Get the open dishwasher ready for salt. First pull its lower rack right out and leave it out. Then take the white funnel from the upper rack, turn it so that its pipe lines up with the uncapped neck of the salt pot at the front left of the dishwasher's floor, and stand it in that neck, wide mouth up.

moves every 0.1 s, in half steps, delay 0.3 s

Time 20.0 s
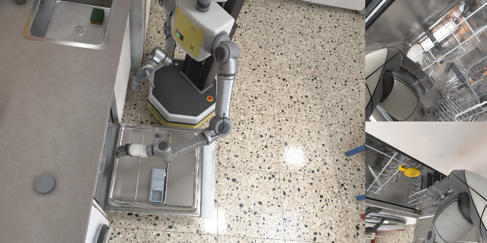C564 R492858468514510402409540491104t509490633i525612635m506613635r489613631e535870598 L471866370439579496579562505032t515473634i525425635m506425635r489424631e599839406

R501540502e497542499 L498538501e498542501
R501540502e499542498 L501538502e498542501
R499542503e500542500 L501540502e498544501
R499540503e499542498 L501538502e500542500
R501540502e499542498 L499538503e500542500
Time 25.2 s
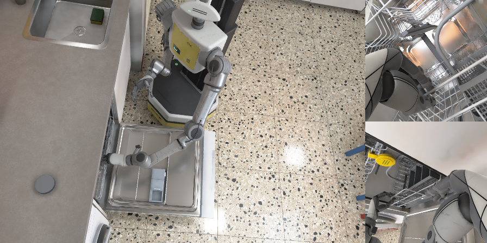C564 R492887468514510402409540491104t509490633i525612635m506613635r489613631e534899598 L449905369443582499582557500001t518454634i525437636m507436637r489432632e569867409

L609486494t503471483m500508496r500506498e602504504
L609484494t503472484i496521490
L609484494t503472484
L609486494t503471482i496522489r500506498
L609486494t503470482i494522489
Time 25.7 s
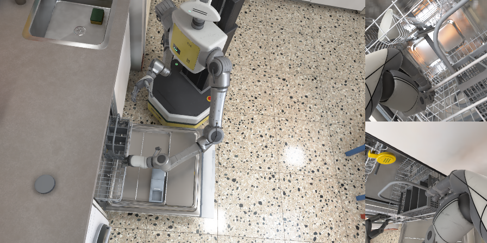C564 R492887468514510402409540491104t509490633i525612635m506613635r489613631e534899598 L475905368443582499582557500000t519449631i523442635m506443634r489436631e598870407

L609484494t503470482
L608484495t503471483
L608484495t503470483
L609484494t503470482m499507497r500506498
L609484494t503470482e572488531
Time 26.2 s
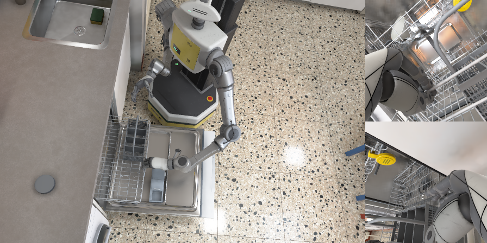C564 R492887468514510402409540491104t509490633i525612635m506613635r489613631e534899598 L506903366443582500582557500000t519449631i526442635m507443634r489437631e622868411

L605484495t503470482
L598486495t503470482r500507497
L582486496t503470482
L563486496t503470482
L544488497t503469482m500506497
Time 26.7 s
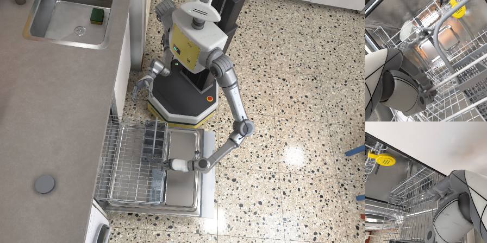C564 R492887468514510402409540491104t509490633i525612635m506613635r489613631e534900598 L534902364443582500582557500000t519449631i526442635m506443635r489437631e642865418

L531488499t503469481
L519488499t503469481
Lt503469481
L503490501t503469481
Lt503469481
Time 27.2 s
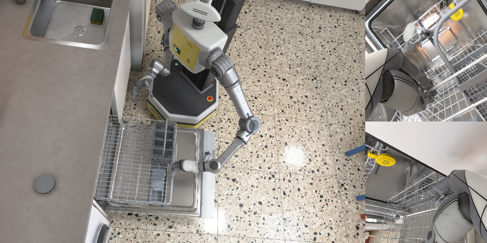C564 R492887468514510402409540491104t509490633i525612635m506613635r489613631e534900597 L547901363443582500582557500000t519449631i526442635m506444634r488437631e651862423

Lt503469481
Lt503469481m500505498
Lt503469481
Lt503471484i494520491r500505498
L503488501t501486494i497509497m500502499r500502499
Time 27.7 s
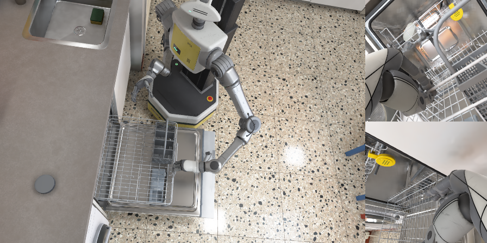C564 R492887468514510402409540491104t509490633i525612635m506613635r489613631e534900597 L547901363443582500582557500000t519449631i526442635m506444635r488437631e651861423

Lt500501500i499500500m500500499r500499500
L506486501i499499500m500499500
Lt500500499i500499499
L506488501t500499499m500500499r500500499
L506488501t500499499i499499500m500500499r500499499
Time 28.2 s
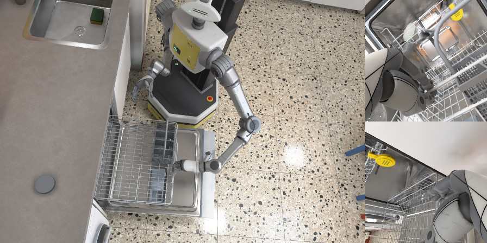C564 R492887468514510402409540491104t509490633i525612635m506613635r489613631e534900597 L547901363443582500582557500000t518451632i527441636m506442635r488435631e651861423

L512480499t500503499i499496499m499496498r500495500
L520468501t498510500i499492499m499493498r500491500
L521448503t497516501i499490499m499491498r500491500
L515428504500498500500t498512502i498494500m500494500r500496500
L502410503499498503500m501498501r501500500
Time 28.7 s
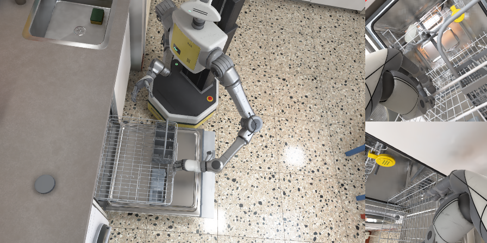C564 R492887468514510402409540491104t509490633i525612635m506613635r489613631e534900597 L549897363442582500582558500003t518456632i527436635m506436635r488431631e653860423

R501498502 L489400505t500501501i499501501r500502500e515456487
L480394506501498504500r500503500
L477392506r500503500
L470398508499498506500
L457404512499498506500
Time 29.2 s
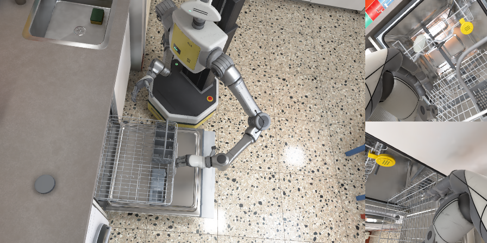C564 R492887468514510402409540491104t509490633i525612635m506613635r489613631e534899597 L550875364442581499581558501025t515470634i525429635m507429635r489426631e660848421

L441416516501498504500
L424430520501498504500
L412448523
L404464526498498504500
L400476527498498504500
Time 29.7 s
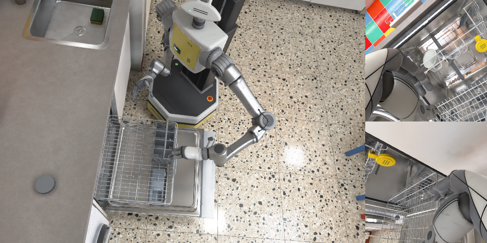C564 R492887468514510402409540491104t509490633i525612635m506613635r489613631e534899597 L538851366439579498579561504024t515469634i525429636m507429635r489429631e659833414

L396484529e432496452
L396488529499498503500e427494453
L396488529499498506500e423484453
L396486529e417480455
L396486529e413472457
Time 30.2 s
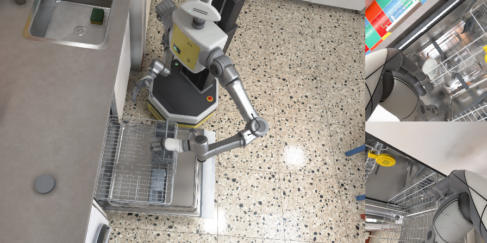C564 R492887468514510402409540491104t509490633i525612635m506613635r489613631e534899597 L511843373437578497578563504024t515469634i525429636m507429635r489429631e645826401

L395488527499500503500e408466460
L396488529499498503500e403456464
L396488529e397448468
L396488529498500504500
L396486529e391442482
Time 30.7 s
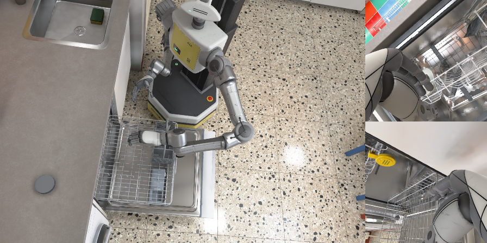C564 R492887468514510402409540491104t509490633i525612635m506613635r489613631e534899597 L483841380435576497576565505024t515469634i525429636m507429635r489429631e622819389

Re497502499 L396490529498498501500e390438490
L400492527498498501500e396458495
L410508517e406488503
L424516513e420510506
L440526507e435524508
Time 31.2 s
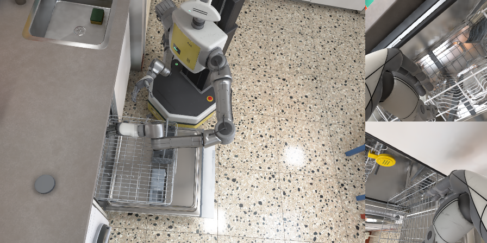C564 R492887468514510402409540491104t509490633i525612635m506613635r489613631e534899597 L455838387434575496575566506024t515469634i525429636m507429635r489429631e595805383

L450530505498498501500e448534509
L458530502e458544509
L465528502e468546510
L469522501e471540510
L482514502e478528507
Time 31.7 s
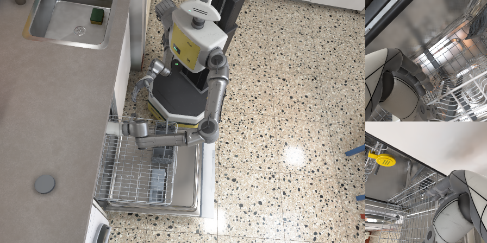C564 R492887468514510402409540491104t509490633i525612635m506613635r489613631e534899597 L438844389434575495574567506024t515469634i525429636m507429635r489429631e576808385

L494506502e488514503
Le498504501
hold
Lt500499500i500502500m500501500
Lt501496500i500505500m500504500r500503500
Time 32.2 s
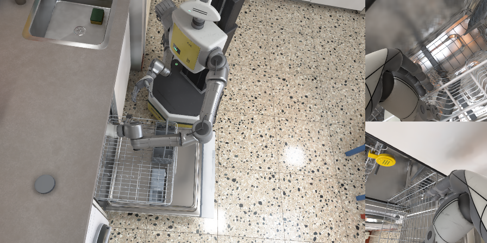C564 R492887468514510402409540491104t509490633i525612635m506613635r489613631e534899598 L432848388433574495574567506024t515469634i525429636m507429635r489429631e570816386

L502498503t501495500i500506500m500505500r500504500
L504498502t501495500i500506500m500505500r500504500
L506498501t501495500i500506500m500505500r500504500
L507498503t501496500i500507500m500505500r500504500
L507496503t501496500i500507500m500505500r500504500
L516496502t501496500i500506499m500506500r500499500
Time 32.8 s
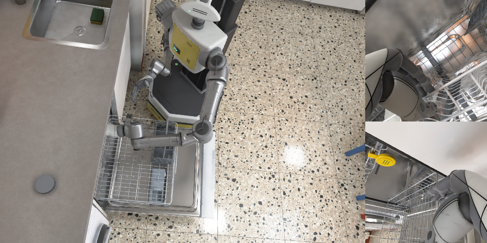C564 R492887468514510402409540491104t509490633i525612635m506613635r489613631e534899597 L433848389433574495574567506014t516465634i525435636m507434635r489433631e570815386

L532498500t501496500i500503499m500503500r500499500
L555500499t501496500m500501499
L574498499i499504499m500503499
L585498498t501490496i498510496m499507497r500502499
L590498497t502478490i496518493m499511495r500504498e586504495
